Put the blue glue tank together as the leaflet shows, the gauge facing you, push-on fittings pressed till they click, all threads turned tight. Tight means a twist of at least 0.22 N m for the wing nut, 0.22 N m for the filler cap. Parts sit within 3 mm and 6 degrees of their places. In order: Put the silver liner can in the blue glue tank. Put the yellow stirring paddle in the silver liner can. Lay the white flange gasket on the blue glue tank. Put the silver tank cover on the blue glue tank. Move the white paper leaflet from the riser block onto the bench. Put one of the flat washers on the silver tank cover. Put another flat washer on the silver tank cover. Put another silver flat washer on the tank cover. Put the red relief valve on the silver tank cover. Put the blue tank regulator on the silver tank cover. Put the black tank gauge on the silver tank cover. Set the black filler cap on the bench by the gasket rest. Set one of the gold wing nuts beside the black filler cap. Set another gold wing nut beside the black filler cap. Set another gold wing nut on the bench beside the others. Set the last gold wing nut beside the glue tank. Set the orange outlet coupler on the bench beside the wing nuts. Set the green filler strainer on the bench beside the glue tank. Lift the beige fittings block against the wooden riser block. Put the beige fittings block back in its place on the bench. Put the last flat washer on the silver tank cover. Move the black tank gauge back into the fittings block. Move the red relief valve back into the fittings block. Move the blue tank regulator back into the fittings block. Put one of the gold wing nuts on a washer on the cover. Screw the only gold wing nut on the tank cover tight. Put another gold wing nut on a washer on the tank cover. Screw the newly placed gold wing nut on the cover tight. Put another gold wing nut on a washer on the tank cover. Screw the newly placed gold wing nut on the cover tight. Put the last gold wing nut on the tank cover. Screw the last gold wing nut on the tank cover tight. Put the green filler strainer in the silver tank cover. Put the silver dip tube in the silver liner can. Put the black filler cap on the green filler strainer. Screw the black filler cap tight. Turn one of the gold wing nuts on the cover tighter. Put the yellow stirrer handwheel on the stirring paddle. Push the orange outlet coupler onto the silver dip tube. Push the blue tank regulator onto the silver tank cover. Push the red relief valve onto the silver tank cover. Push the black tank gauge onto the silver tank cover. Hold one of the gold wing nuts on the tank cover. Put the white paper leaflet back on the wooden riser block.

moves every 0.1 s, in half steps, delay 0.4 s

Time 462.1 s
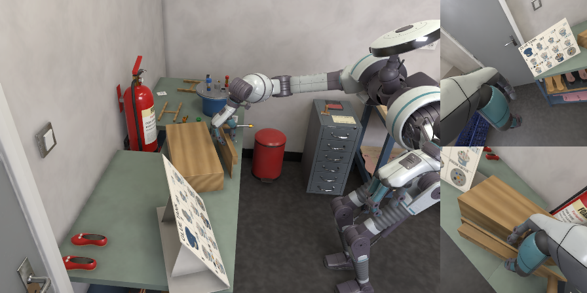C535 R514721595522597504405523479023t523530654i542572654m505574654e591694689 L611654417500600500595500532040t521473653i530412655m506412654e709685405

Rt506540485i499475489m502485493
hold
hold
hold
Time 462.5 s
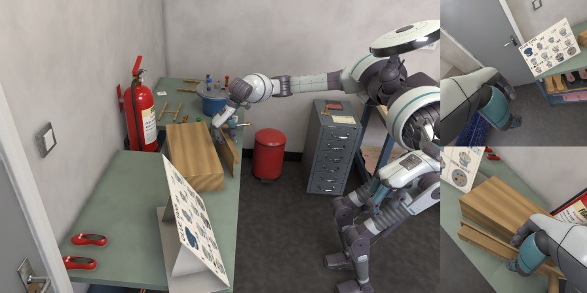C535 R514720594522597504405523479023t520531653i530574654m504575655e591694688 L611654417500600500595500532040t521473653i530412655m506412654e709685405

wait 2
R498504501t505538487i496477490m501487494
R496504500t504531490i496481492m501489495
R493506499t503525493i496485494m501491496
R488506500t503521495i496487496m501492497
R486508499t503518496i498489496m501493497
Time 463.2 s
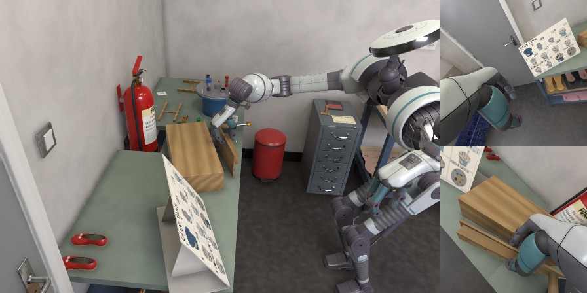C535 R514720595522597504405523479023t521531653i533573654m505575654e591694689 L611654417500600500595500532040t521473653i530412655m506412654e709685405

R484510500t503517497i499490497
R486512499t503515497i499492497
R487512500t503515497m500495498
Rt503515497i499494498
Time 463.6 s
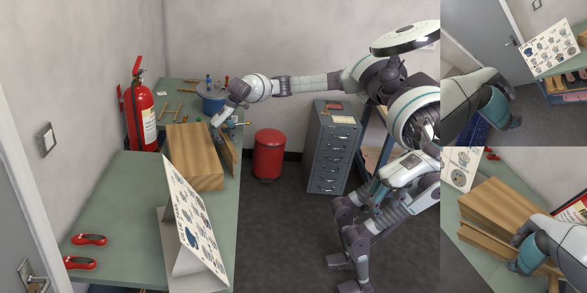C535 R513720594523597504405523479023t521531653i531574654m506575655e591694688 L611654417500600500595500532040t521473653i530412655m506412654e709685405

R496510502t502514497
hold
Rt502513497
Ri500495498
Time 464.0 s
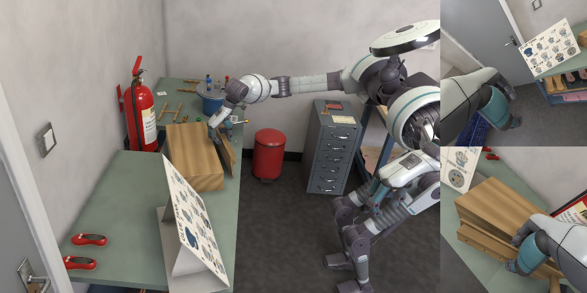C535 R510721594523597504405523479023t522530654i529573654m506574654e589694686 L611654417500600500595500532040t521473653i530412655m506412654e709685405

Rm501496498
Rt501510498i500496499m500497499
R498506501t500503500i500498500m500499500
Rt500499500i500500501m499500500
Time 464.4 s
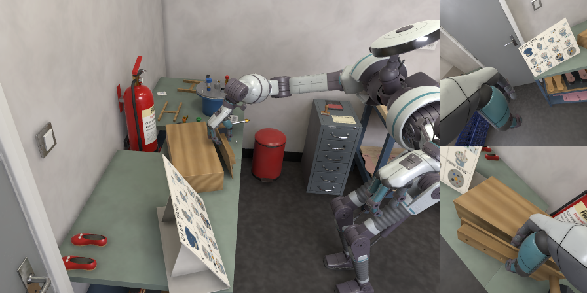C535 R510721594523597504405523479024t522530653i529573654m506574654e589694686 L611654417500600500595500532040t521473653i530412655m506412654e709685405

R497506499i500501500m500501500
R496504500
R497500499499500507500t500500499i500502499m500502500
R500496500497500515500t500498500i500503500m500505501
R500496500497502520500t500496500i500504500m500506500
R501496502497502520500t500497500m500504500
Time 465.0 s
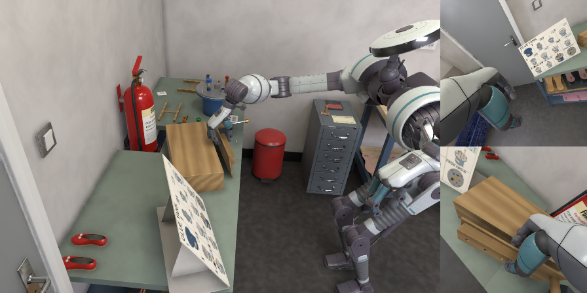C535 R510722594523597504405523479027t522527654i529574655m505574654e589694686 L611654417500600500595500532040t521473653i530412655m506412654e709685405

R500496500495502521500m500501500
R500496500495500521500t500499500i500502500m500502500
R496500500499500514500i500507500m500506500
R487500498499500507500t499501500
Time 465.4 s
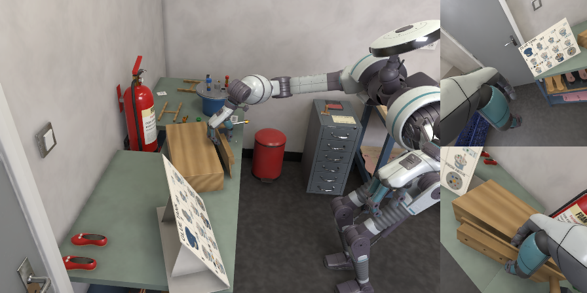C535 R509721594515599503403515479032t522525653i529577654m506578654e591695688 L611654417500600500595500532040t521473653i530412655m506412654e709685405

R484500495t499503500
R482502496t499504500m500502501
R485502497i500501501e493492495
R485502497t500503499i500504501
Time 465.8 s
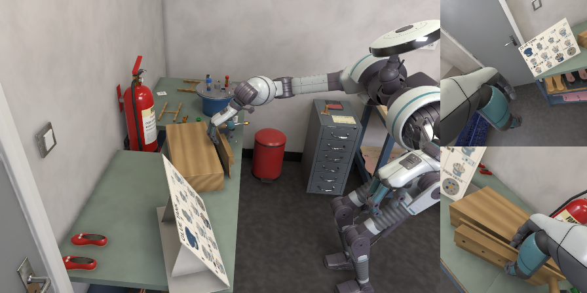C535 R508721594501600501402502480038t522522653i530580654m506582654e595697692 L611654417500600500595500532040t521473653i530412655m506412654e709685405

R485502497t500501500i500505502
R486504499t500498500i501507501m500503500
Rt500493501i501511501m500508500
R496504500t500491500i501515500m500509500
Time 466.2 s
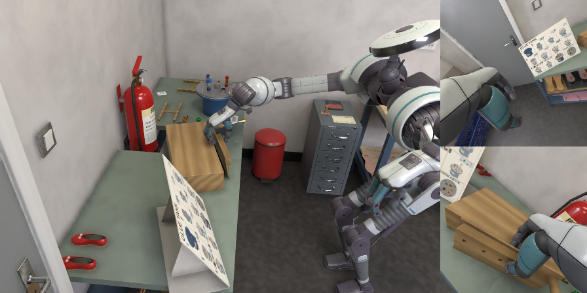C535 R505721593501600500402501479038t521525653i529582653m506585654e594697690 L611654417500600500595500532040t521473653i530412655m506412654e709685405

Ri500514500
Ri500511500
Ri500506500
Ri500503499
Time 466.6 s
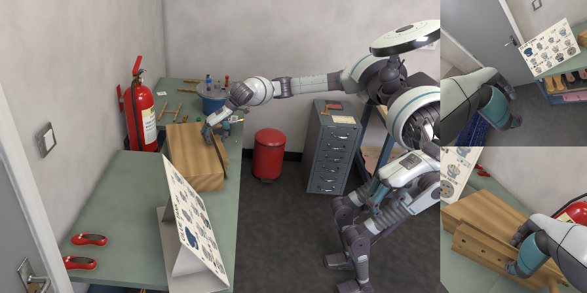C535 R502720592500600500402500479041t521525653i530586655m506587655e593696689 L611654417500600500595500532040t521473653i530412655m506412654e709685405

Ri499501499
Ri499499500
Ri500495500
Ri500494501
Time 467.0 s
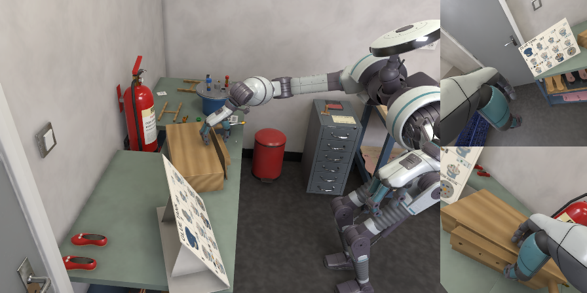C535 R502720592500600500402500479061t521517653i530600655m506595655e593696689 L611654417500600500595500532040t521473653i530412655m506412654e709685405

Ri500494500
Rt501502500i500495500m501502500
Ri500495500m500501500
hold
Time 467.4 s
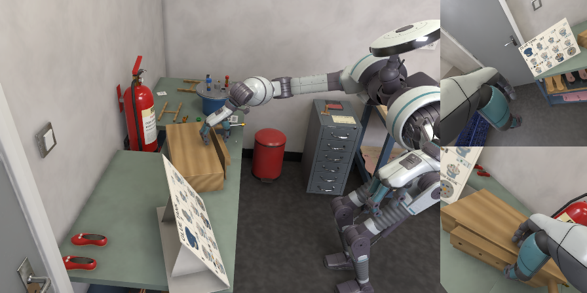C535 R502720592500600500402500480062t521516653i530601654m506595654e593696689 L611654417500600500595500532040t521473653i530412655m506412654e709685405

Rt500502500i500497500
Rm500499500
hold
hold
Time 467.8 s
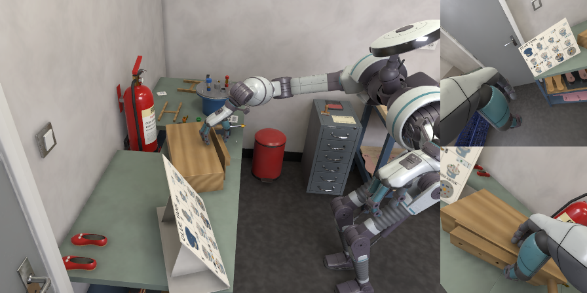C535 R502720592500600500402500480059t522516653i530596655m506596654e593696689 L611654417500600500595500532040t521473653i530412655m506412654e709685405

hold
hold
hold
hold
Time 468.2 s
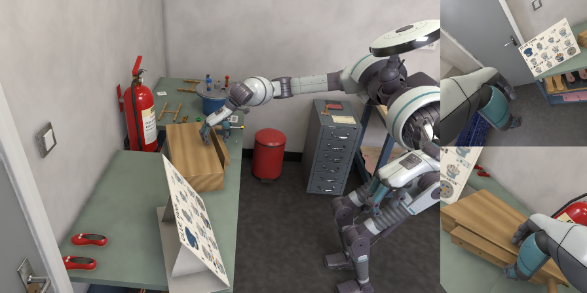C535 R502720592500600500402500480058t522517653i530595655m506595654e593696689 L611654417500600500595500532040t521473653i530412655m506412654e709685405

hold
hold
Rt499502500
hold
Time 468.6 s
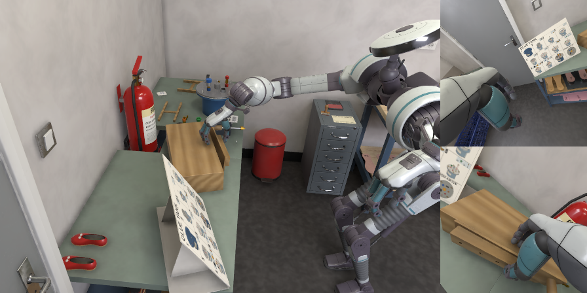C535 R502720592500600500402500480058t522517653i530595655m506595654e593696689 L611654417500600500595500532040t521473653i530412655m506412654e709685405

hold
hold
hold
Ri501499500
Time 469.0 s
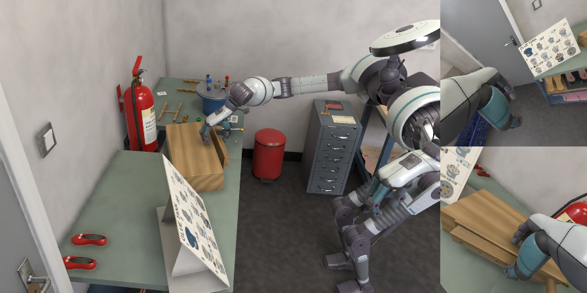C535 R502720592500600500402500480058t522517653i530595655m506595654e593696689 L611654417500600500595500532040t521473653i530412655m506412654e709685405

R504502500500500504500
R509502500498500513500
R510502501496500518500t500503500i500498500m500499500
R509500504495500521500t501511499i499494499m500497499
R508502502495500521500t502518498i499490499m500494499
R507504501495500521500t502526495i499485497m500492498
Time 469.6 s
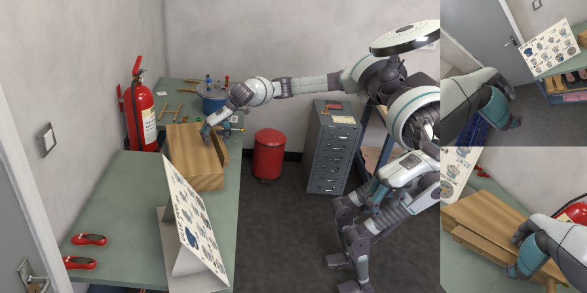C535 R502720592499600500402499480057t521518653i530594655m506595654e593697689 L611654417500600500595500532040t521473653i530412655m506412654e709685405

R505504502497500515500
Rt499490502i500507501m500502501
R500500500499500503500t499483503i500510502
Rt499482503i500511502
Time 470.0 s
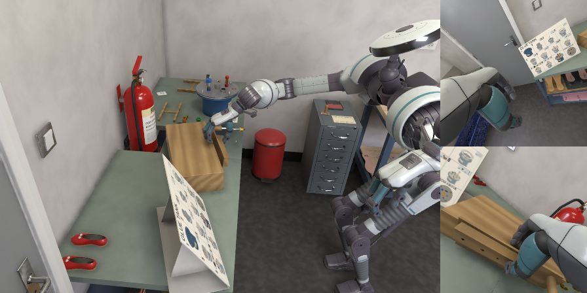C535 R504721592483599497404483480039t522529652i530587654m506591654e598700694 L611654417500600500595500532040t521473653i530412655m506412654e709685405

Rt500498501i500497501m500497501
Rt500504500i500494500
Rm500495500
Ri500494499m500494499
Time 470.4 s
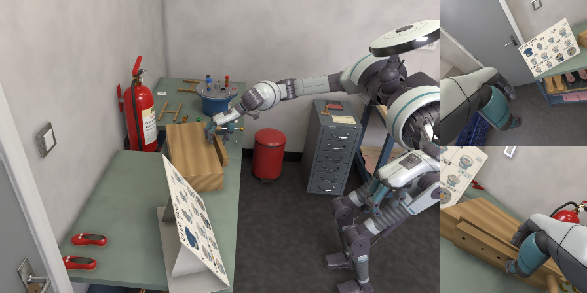C535 R504721592478597496405477480046t521525653i530590655m506591654e601702696 L611654417500600500595500532040t521473653i530412655m506412654e709685405

Ri500494500m500494500
Ri500494500m500495500
Ri500495500m500495500
Ri500494500m500495500
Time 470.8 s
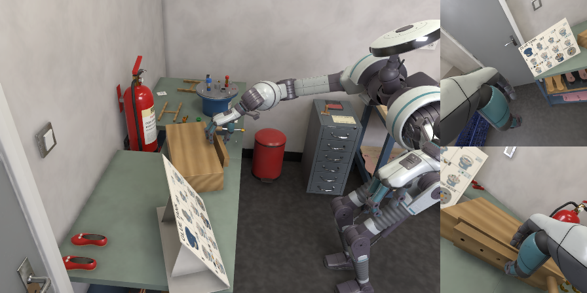C535 R504721593478597496405477480042t522524654i530586655m506587655e601702696 L611654417500600500595500532040t521473653i530412655m506412654e709685405

Ri500494500m500495500
Ri500494500m500495500
Ri500494500m500495500
Ri500494500m500495500
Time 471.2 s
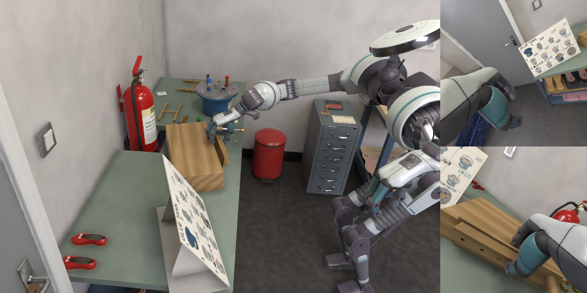C535 R504721592478597496405477480035t522525654i529579655m506580654e601702696 L611654417500600500595500532040t521473653i530412655m506412654e709685405

Ri500494500m500495500
Ri500499500m500495500
Rm500495500
Rm500495500
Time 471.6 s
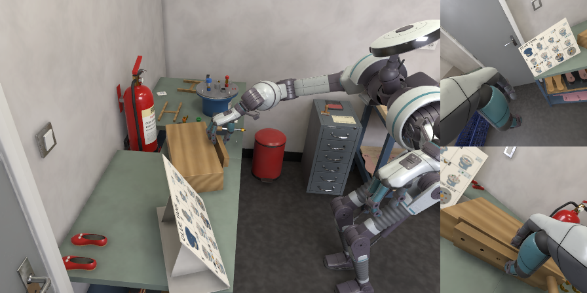C535 R504721592478597496405477480028t522525654i529572655m506574655e601702696 L611654417500600500595500532040t521473653i530412655m506412654e709685405

Rt501517497i500491497m500497498
Rt502528494i500484494m500495496
Rt503537490i499479491m501492494
Rt503535491m501490495
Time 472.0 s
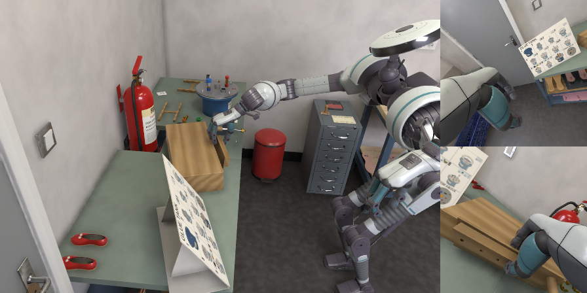C535 R504721592478597496405477480026t521523654i529570655m506569655e601702696 L611654417500600500595500532040t521473653i530412655m506412654e709685405

Rt503534491
hold
hold
Rt503527493i502482493m500492496
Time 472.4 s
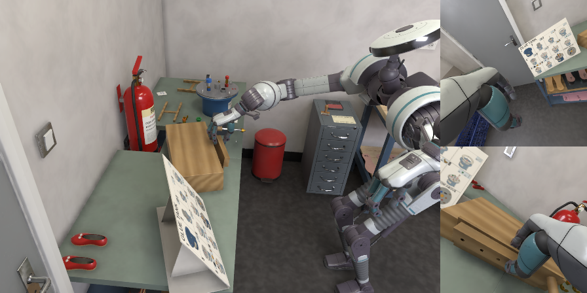C535 R504721592478597496405478480022t521526653i528568655m506569654e601702696 L611654417500600500595500532040t521473653i530412655m506412654e709685405

Rt501511499i501494498m500497499
Rt500499500i500501500m501500500
Rm501501500
Ri499501500m500501500
Rt500500499i500501500m500501500
Rt500499500i499503500m500503500
Rt501497500i500508500m500508500
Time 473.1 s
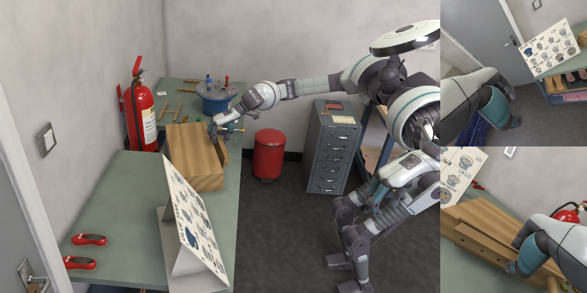C535 R504721593478597496405478480026t520524654i526570655m506570655e601702696 L611654417500600500595500532040t521473653i530412655m506412654e709685405

Rt501499500i502511500m500512500
Rt501502500i503511500m500510500
Rt501504499i503507500
Rt501506499
Rt501506499i501501500
Rt501505500
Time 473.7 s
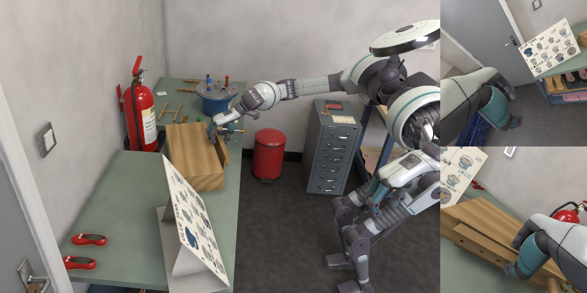C535 R504721593478597496405477480037t520520654i526577655m506578655e601702696 L611654417500600500595500532040t521473653i530412655m506412654e709685405

Rt501504500
hold
hold
R497496499
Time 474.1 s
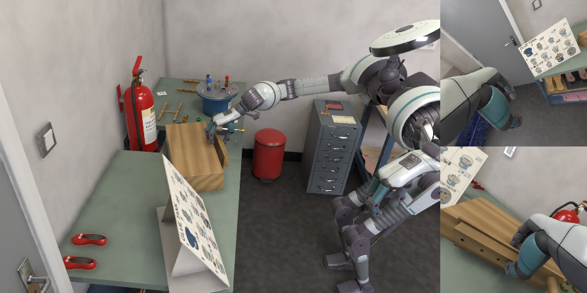C535 R504721593478597496405477480039t521524653i529583655m506583655e601702696 L611654417500600500595500532040t521473653i530412655m506412654e709685405

R495494498
R492492498t500501500
R492494498
R493496499
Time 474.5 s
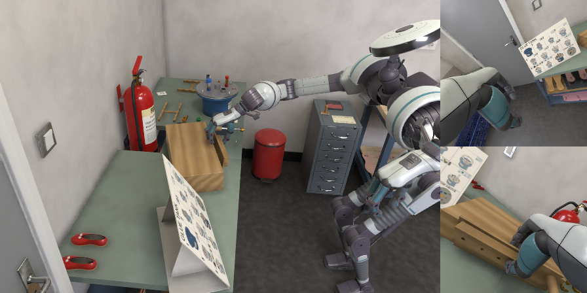C535 R504721593478597496405477480037t522527653i529583655m506583655e601702696 L611654417500600500595500532040t521473653i530412655m506412654e709685405

R497498499t500501500
Rt500500501
Rt500501500i500498500m500498500
Ri500495500m500495500
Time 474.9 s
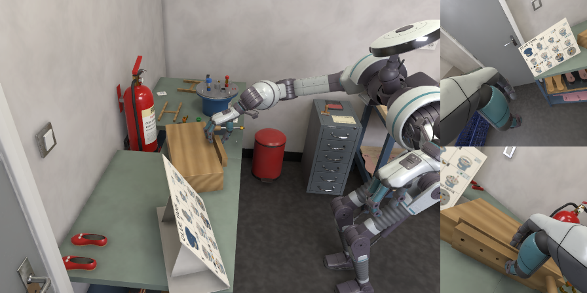C535 R502719592478597496405477480037t522527653i529583655m506583655e600701695 L611654417500600500595500532040t521473653i530412655m506412654e709685405

Rm500495500
Ri500495500m500495500
Ri500495500m500495500
Ri500495500m500495500
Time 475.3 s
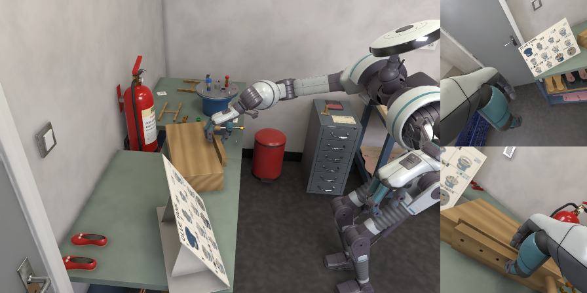C535 R502719592478597496405477480036t522526654i529583655m506582655e600701695 L611654417500600500595500532040t521473653i530412655m506412654e709685405

Ri500495500m500494500
Ri500494500m500494500
Ri500494500m500499500
Ri500494500
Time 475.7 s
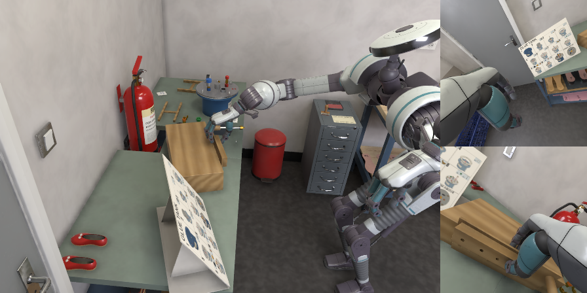C535 R502719592478597496405477480029t522527653i529576655m506576655e600701695 L611654417500600500595500532040t521473653i530412655m506412654e709685405

Rt500508499i500498499m500498499
Rt501516498i500494497m500495498
Rt501523496i500490495m500492497
Rt501522495i500488495
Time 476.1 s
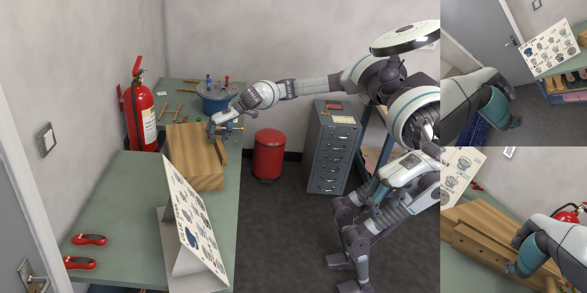C535 R502719592478597496405477480026t522525653i529571655m506572655e600701695 L611654417500600500595500532040t521473653i530412655m506412654e709685405

hold
hold
R498496501501500493500
R501494502502500487500
R501492502503500485500
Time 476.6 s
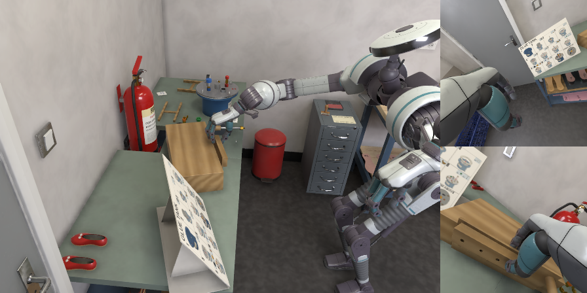C535 R502719592478597496405478480023t522527653i530571655m506571655e600701695 L611654417500600500595500532040t521473653i530412655m506412654e709685405

R504494503504500482500
R505494504504500482500e480478493
R505496504504500482500
R504498503504500482500
R503498501504500482500
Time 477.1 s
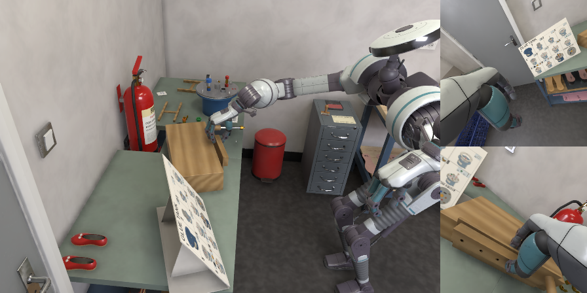C535 R503719592485599497403485480023t521527653i530570654m506571655e598699693 L611654417500600500595500532040t521473653i530412655m506412654e709685405

R501500502504500482500
R501502502504500482500t503521495
R499504503502502483500
R501508502503502485500
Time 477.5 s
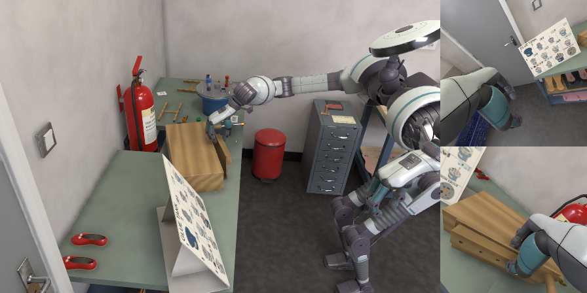C535 R504719593497600500402497479023t521527653i530570654m506571655e594696692 L611654417500600500595500532040t521473653i530412655m506412654e709685405

hold
R501504502502500495500
hold
hold
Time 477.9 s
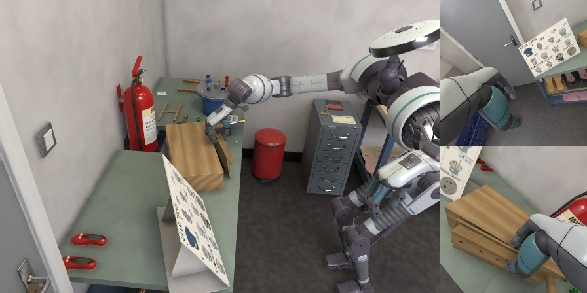C535 R505720594509600502403510479023t521527653i530570654m506571655e591694688 L611654417500600500595500532040t521473653i530412655m506412654e709685405

hold
R500502500
hold
hold
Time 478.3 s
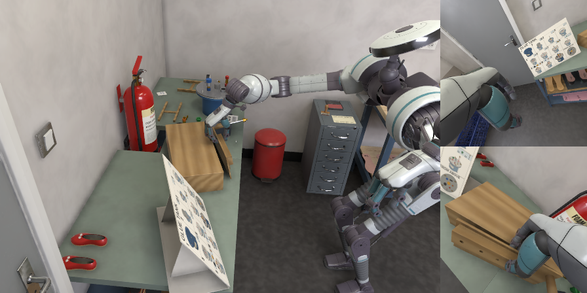C535 R505720594514599503403514480023t521527653i530570654m506571654e590694687 L611654417500600500595500532040t521473653i530412655m506412654e709685405

hold
hold
hold
R500498500501500497500t503525494i499487495m500492496
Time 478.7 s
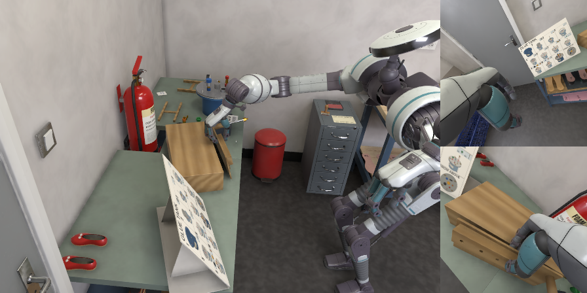C535 R505720594514599503403514480023t522527653i530570654m506571654e590694687 L611654417500600500595500532040t521473653i530412655m506412654e709685405

R501494502502502495500t503528493i499486495m500491496
R498496501501502490500i499485494
R498496501500502488500t503529492m501491496
R498498501502502487500
R500500500502502487500
R500506500503502489500
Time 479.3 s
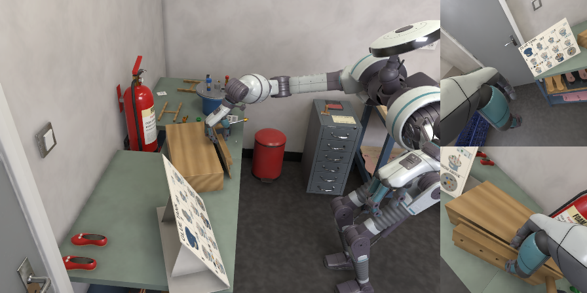C535 R505720594516599504403516480023t522527653i530570654m505571654e589694686 L611654417500600500595500532040t521473653i530412655m506412654e709685405

R500510500
R500508500501500497500
hold
hold
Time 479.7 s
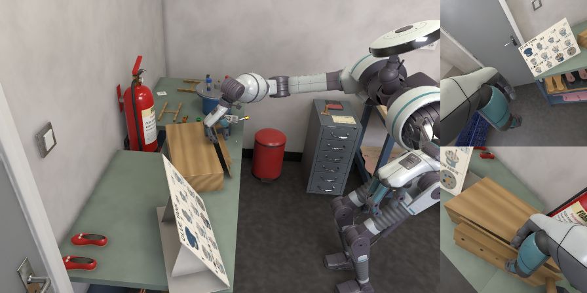C535 R505720594524597504405524482022t522528653i529570654m506571654e587693683 L611654417500600500595500532040t521473653i530412655m506412654e709685405

hold
R496504500
R493504499500496500500
R493504499
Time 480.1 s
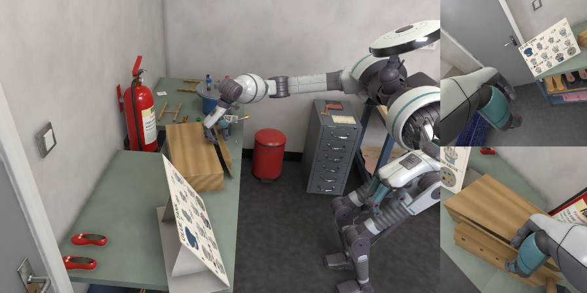C535 R506721594527596505405527482022t522528653i530570654m506571654e586693682 L611654417500600500595500532040t521473653i530412655m506412654e709685405

R495502498499496498500
R495504498
R496504497500498500500
hold
